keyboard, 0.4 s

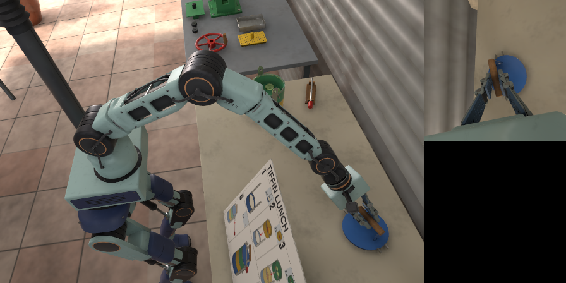R 346 874 392, 54 81 -23, -81 44 -39, 17. Base. Camera 945, -9 77 63, 99 12 0

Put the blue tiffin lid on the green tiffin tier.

> r2 x17
